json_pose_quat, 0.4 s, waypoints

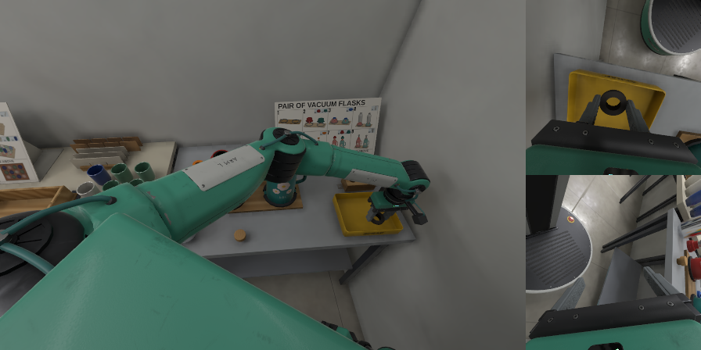R 218 -61 -6, -5 74 -68, 32 65 69, 110. L 627 -141 74, 0 1 -100, -54 84 1, 47. Base. Head 27 50. Camera 122 33 736, 57 29 -77, 45 -89 0
{"right": {"position": [0.218, -0.061, -0.006], "rotation": [0.087, -0.141, -0.905, -0.393], "gripper": 0.110}, "left": {"position": [0.627, -0.141, 0.074], "rotation": [0.000, 0.279, -0.960, -0.005], "gripper": 0.047}, "base": [0.000, 0.000, 0.000], "head": [0.470, 0.872]}

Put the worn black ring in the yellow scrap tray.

{"right": {"rotation": [0.086, -0.140, -0.905, -0.393]}, "left": {"position": [0.627, -0.140, 0.069], "gripper": 0.038}}
